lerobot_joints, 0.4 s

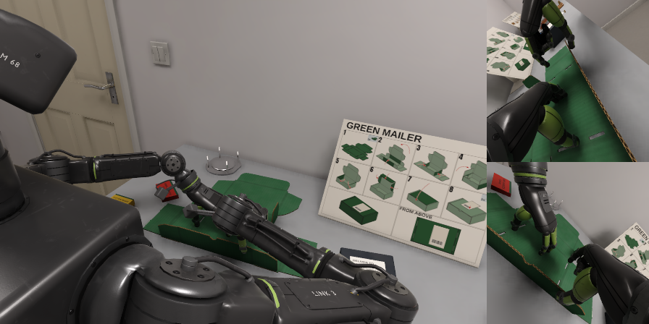R joints 57 39 -77 122 20 -79 67, 466 -82 893, 18 0 -98, 96 22 17, 44, tips 12 8 124, 15 89 125, 6 44 75, -10 40 66, -21 39 60. L joints 62 30 -75 82 88 -56 -41, 505 49 835, 3 0 -100, -15 99 0, 88, tips 7 3 123, 18 -99 124, 1 -101 123, -13 -98 122, -28 -98 105. Torso joints 426. Base. Camera -121 -380 1488, 77 40 -50, 45 -89 -1
{"right_j1.pos": 56.8, "right_j2.pos": 38.8, "right_j3.pos": -76.7, "right_j4.pos": 121.9, "right_j5.pos": 20.2, "right_j6.pos": -78.7, "right_j7.pos": 67.2, "right_grip.pos": 46, "right_thumb_x.pos": 11.7, "right_thumb_y.pos": 7.7, "right_thumb_z.pos": 124.2, "right_index_x.pos": 15.0, "right_index_y.pos": 89.5, "right_index_z.pos": 125.1, "right_middle_x.pos": 6.0, "right_middle_y.pos": 43.7, "right_middle_z.pos": 74.6, "right_ring_x.pos": -9.7, "right_ring_y.pos": 40.3, "right_ring_z.pos": 65.8, "right_little_x.pos": -21.4, "right_little_y.pos": 39.5, "right_little_z.pos": 59.6, "left_j1.pos": 61.8, "left_j2.pos": 30.1, "left_j3.pos": -74.7, "left_j4.pos": 81.6, "left_j5.pos": 87.9, "left_j6.pos": -55.7, "left_j7.pos": -40.6, "left_grip.pos": 92, "left_thumb_x.pos": 6.7, "left_thumb_y.pos": 2.8, "left_thumb_z.pos": 123.2, "left_index_x.pos": 18.1, "left_index_y.pos": -99.3, "left_index_z.pos": 124.3, "left_middle_x.pos": 1.3, "left_middle_y.pos": -101.5, "left_middle_z.pos": 123.2, "left_ring_x.pos": -12.5, "left_ring_y.pos": -97.7, "left_ring_z.pos": 121.6, "left_little_x.pos": -28.2, "left_little_y.pos": -98.2, "left_little_z.pos": 105.5, "t1.pos": 425.6, "forward.pos": 0.0, "left.pos": 0.0, "turn_left.pos": 0.0}

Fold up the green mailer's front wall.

{"right_j1.pos": 64.3, "right_j2.pos": 56.4, "right_j3.pos": -79.3, "right_j4.pos": 124.7, "right_j5.pos": 46.9, "right_j6.pos": -56.1, "right_j7.pos": 32.2, "right_grip.pos": 50, "right_thumb_x.pos": 15.8, "right_thumb_y.pos": 3.9, "right_thumb_z.pos": 123.9, "right_index_x.pos": 15.0, "right_index_y.pos": 89.8, "right_index_z.pos": 125.2, "right_middle_x.pos": 6.0, "right_middle_y.pos": 43.7, "right_middle_z.pos": 74.7, "right_ring_x.pos": -9.8, "right_ring_y.pos": 40.3, "right_ring_z.pos": 65.8, "right_little_x.pos": -21.1, "right_little_y.pos": 39.5, "right_little_z.pos": 59.7, "left_j1.pos": 60.7, "left_j2.pos": 29.0, "left_j3.pos": -76.5, "left_j4.pos": 79.7, "left_j5.pos": 87.4, "left_j6.pos": -56.7, "left_j7.pos": -41.2, "left_grip.pos": 88, "left_thumb_x.pos": 15.0, "left_thumb_y.pos": 1.6, "left_thumb_z.pos": 124.3, "left_index_x.pos": 21.0, "left_index_y.pos": -95.2, "left_index_z.pos": 125.2, "left_middle_x.pos": 3.5, "left_middle_y.pos": -98.2, "left_middle_z.pos": 125.2, "left_ring_x.pos": -12.5, "left_ring_y.pos": -97.8, "left_ring_z.pos": 121.6, "left_little_x.pos": -28.2, "left_little_y.pos": -98.3, "left_little_z.pos": 105.5, "t1.pos": 425.0, "forward.pos": -0.2, "left.pos": 0.0, "turn_left.pos": 0.0}
